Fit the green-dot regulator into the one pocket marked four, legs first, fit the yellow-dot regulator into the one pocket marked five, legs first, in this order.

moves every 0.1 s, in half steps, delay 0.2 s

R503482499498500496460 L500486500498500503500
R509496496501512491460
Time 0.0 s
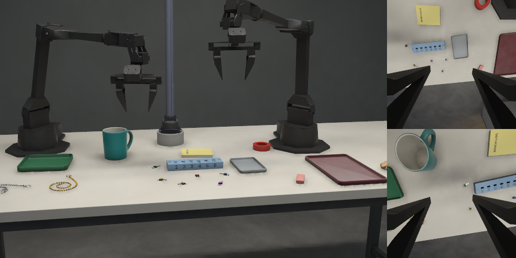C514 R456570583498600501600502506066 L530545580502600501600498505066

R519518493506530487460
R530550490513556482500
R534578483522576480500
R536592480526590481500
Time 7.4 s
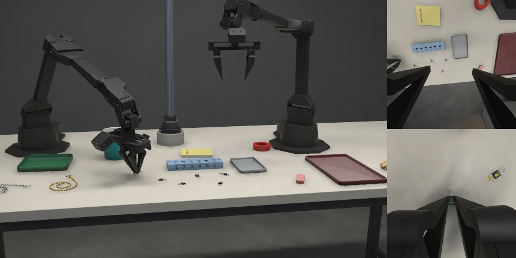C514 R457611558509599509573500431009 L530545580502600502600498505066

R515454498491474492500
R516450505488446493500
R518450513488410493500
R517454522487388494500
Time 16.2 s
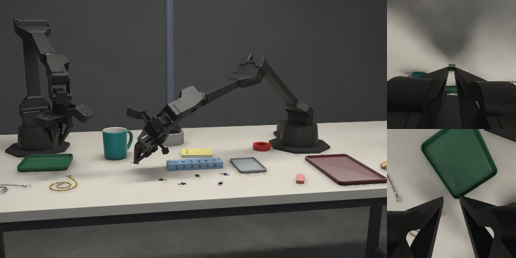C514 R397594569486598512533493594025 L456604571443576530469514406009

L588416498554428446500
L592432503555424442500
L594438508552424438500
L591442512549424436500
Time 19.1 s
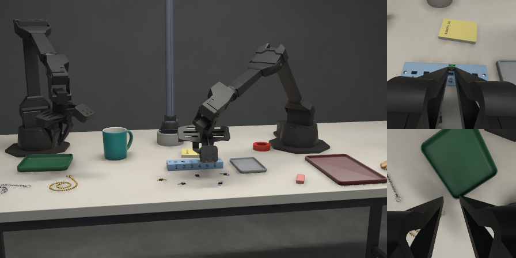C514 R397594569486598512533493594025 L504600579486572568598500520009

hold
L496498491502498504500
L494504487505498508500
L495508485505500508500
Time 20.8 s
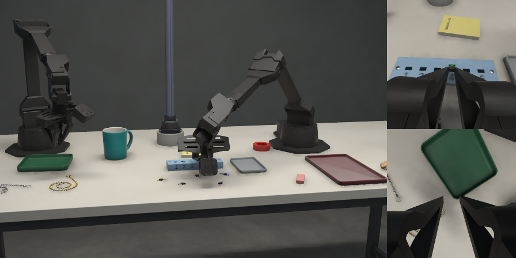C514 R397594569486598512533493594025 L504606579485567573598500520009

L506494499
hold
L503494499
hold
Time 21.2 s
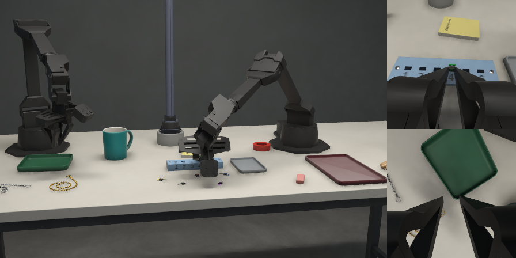C514 R397594569486598512533493594025 L504606579484565574598501521009

L503494499499500502510
L503494499499500502508
hold
hold
hold
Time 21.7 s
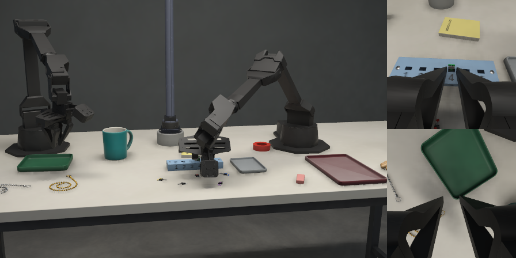C514 R397594569486598512533493594025 L504606579483565574598501521017

hold
R526488476494498494500 L500464488495500504500
R556488459493498493500 L500434481491498506500
R595488441490496489500 L513412487493498507500
R624490433487496487500 L533400497
R643492433486494484500 L571418522
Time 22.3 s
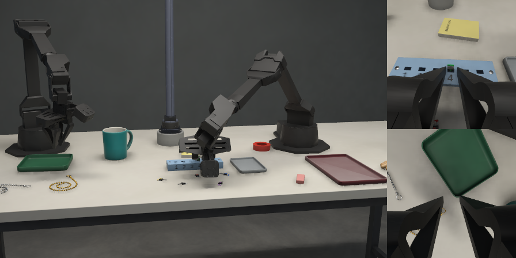C514 R398594568486598512533494594025 L504606579483564575598501521017

R650494435487494483500 L606454549
R653496442487494483500 L621480563
R656498448487494483500 L620490569
R658500457488494481500 L599492564
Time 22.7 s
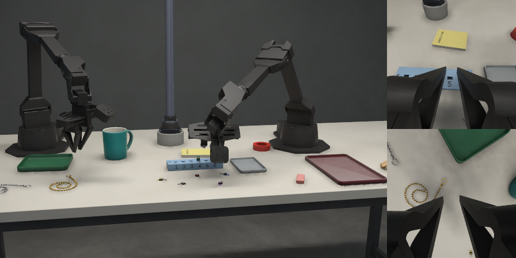C514 R418595558492599506530497595025 L513596582482565574598503521017

R662502466488494481500 L575492553
R663504476489494479500 L546490533
R662506485489494479500
R653508496490494478500 L510486504
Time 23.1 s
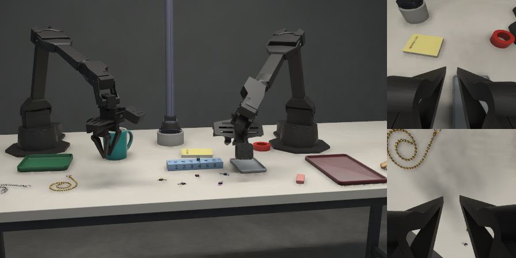C514 R441597551500600501527499596025 L530598593481565574598503522017

R640510502491494480500
R613512504493496484500
R584512505494498487500
R553504502
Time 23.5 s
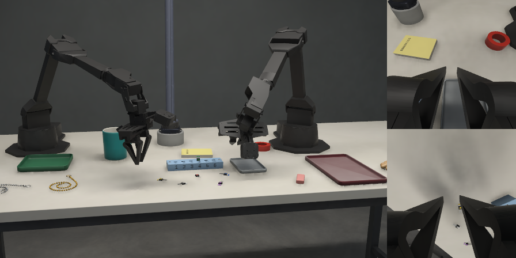C514 R462601550507600498525500597025 L533598595482565574598503522017

R532494498496500491500
hold
hold
R523492493495496492500
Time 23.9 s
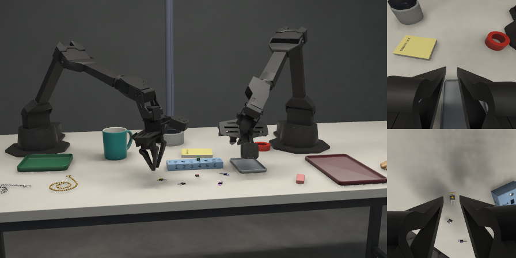C514 R473606552511599497523500597025 L533598595482565574598503522017

R530504493494494491500
R535510493492492490500
R534506495
R528496496494494491500
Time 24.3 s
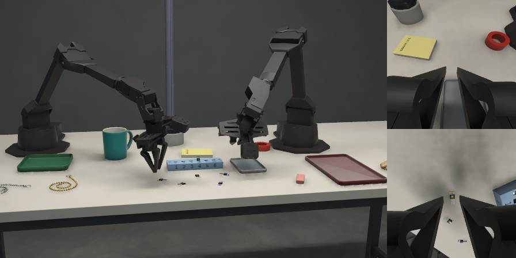C514 R474607551512599497523500597025 L533598595482565574598503522017

hold
hold
hold
R510492499
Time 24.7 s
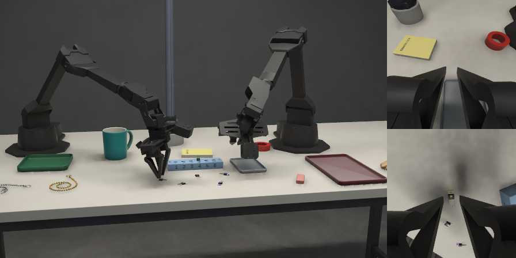C514 R477611551514599496520501598025 L533598595482565574598503522017

R506502501
R503506502
hold
hold
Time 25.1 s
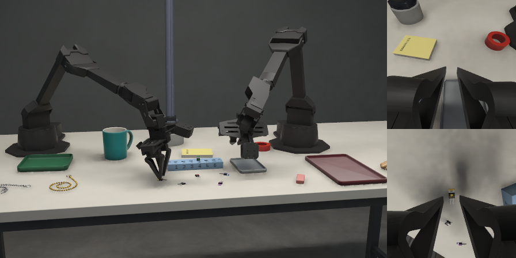C514 R477612551516599495520502598025 L533598595482565574598503522017

R506488501
R506488501498498496475
hold
hold
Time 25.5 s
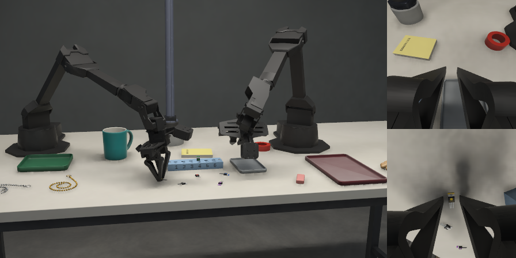C514 R477613551516599495520502598025 L533598595482565574598503522017

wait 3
R509484508
R514462504497500493500
R519440500496500491500
R519428500
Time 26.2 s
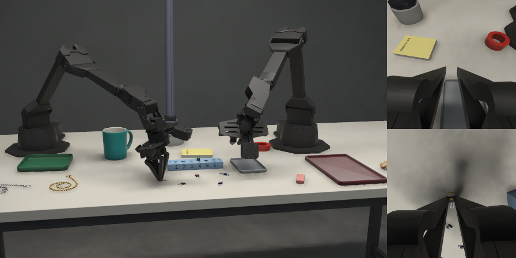C514 R477613550516599494520502598009 L533598595482565574598503522017

R521420496
R520422494493500489500
hold
hold
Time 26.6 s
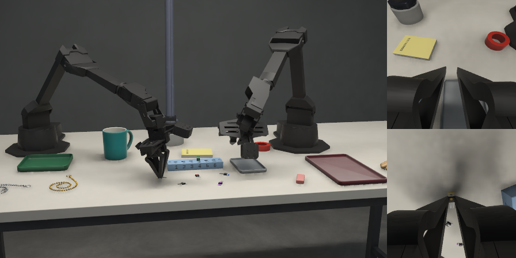C514 R477611551516599496520501598009 L533598595482565574598503522017

hold
R506446499494524494500
R493448500499548497500
R481450500500576500500
